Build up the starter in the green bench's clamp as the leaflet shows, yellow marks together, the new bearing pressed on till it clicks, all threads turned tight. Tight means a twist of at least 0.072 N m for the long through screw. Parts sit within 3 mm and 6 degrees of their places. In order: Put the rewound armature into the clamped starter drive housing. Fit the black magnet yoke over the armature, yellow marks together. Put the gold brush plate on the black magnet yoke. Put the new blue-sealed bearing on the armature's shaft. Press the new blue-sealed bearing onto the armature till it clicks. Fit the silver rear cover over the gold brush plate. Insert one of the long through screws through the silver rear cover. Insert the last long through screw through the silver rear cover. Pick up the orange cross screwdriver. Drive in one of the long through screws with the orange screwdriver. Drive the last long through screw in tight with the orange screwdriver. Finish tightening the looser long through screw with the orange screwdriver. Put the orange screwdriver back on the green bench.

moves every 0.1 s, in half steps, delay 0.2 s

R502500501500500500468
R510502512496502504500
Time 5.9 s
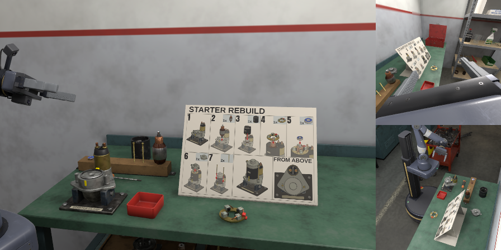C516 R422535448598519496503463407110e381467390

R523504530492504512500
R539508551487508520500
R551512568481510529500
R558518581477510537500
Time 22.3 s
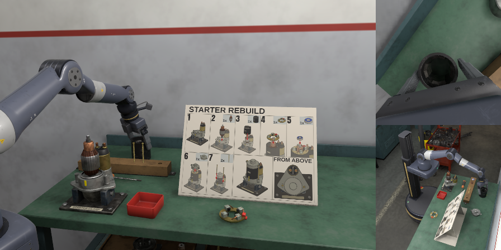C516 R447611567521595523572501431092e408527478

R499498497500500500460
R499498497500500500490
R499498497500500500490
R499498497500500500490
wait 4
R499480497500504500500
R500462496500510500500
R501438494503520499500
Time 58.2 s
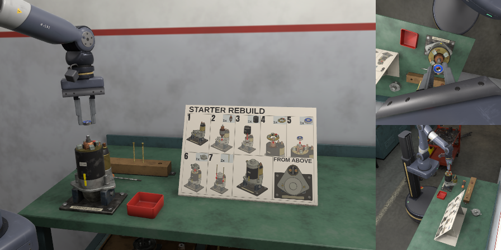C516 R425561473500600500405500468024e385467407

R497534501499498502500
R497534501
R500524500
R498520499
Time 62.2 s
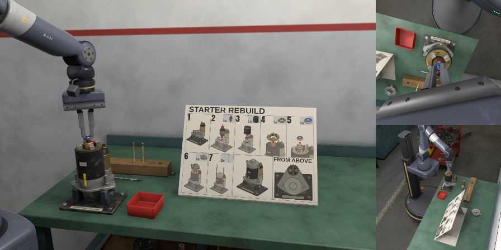C516 R424570473500600500406500467012e388468411

R500536500
R500538500
R503502504500500500500
hold
hold
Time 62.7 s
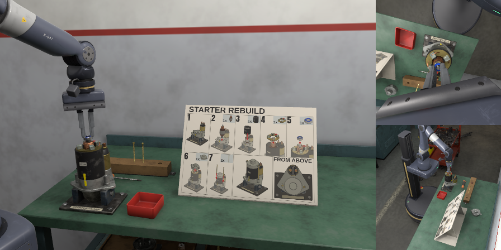C516 R424570473500600500406500467012e388468411

hold
R501502498
R502490501500498500500
R503468504501494498500
R505446521502480492540
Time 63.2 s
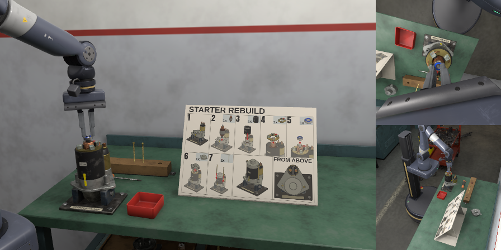C516 R424570474500600500406500467012e388468411

R511442553502460483540
R519452582502442479540
R526468594501432476540
R533482595498428472540
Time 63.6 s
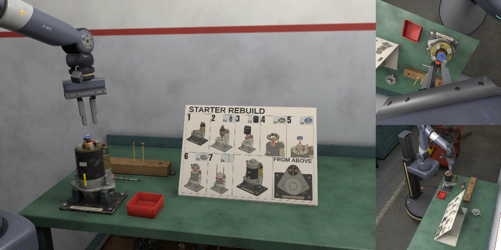C516 R426560482508600502416508447026e387468412

R537496591497430471540
R542504586495428470540
R545510579493428470538
R552518578491428469500
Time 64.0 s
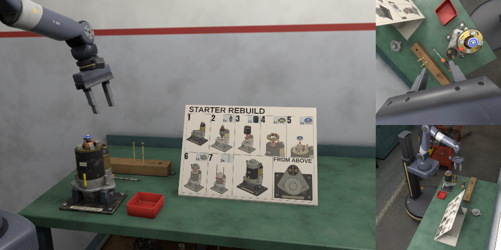C516 R433557503525596509458519412062e390472424

R558526572489430468500
R567532567488432467500
R576540563486434466500
R582548555489444470500
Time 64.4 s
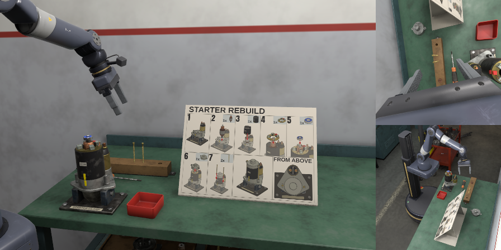C516 R445561519540590520514515402096e395477436

R584554543493462478500
R587558535496478487500
R589562532
R587562531
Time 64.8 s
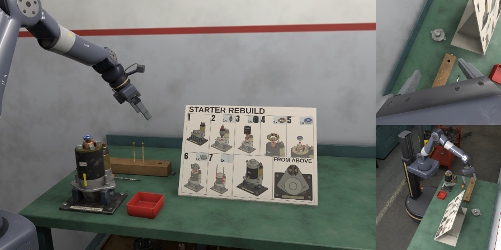C516 R462572531548583528550501413096e404486448

R587562531502500501500
R589562532
R587560531
R588560529
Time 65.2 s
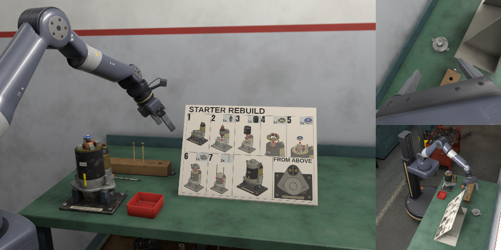C516 R481586539548583529552500415096e416501458

R584558529
R580556527
R567548523
R546534515
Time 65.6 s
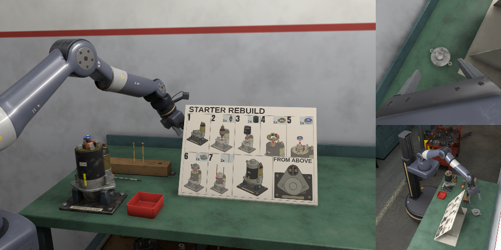C516 R499599547548583529552500415096e428522465

R523526507
R508516502
R501506498
hold
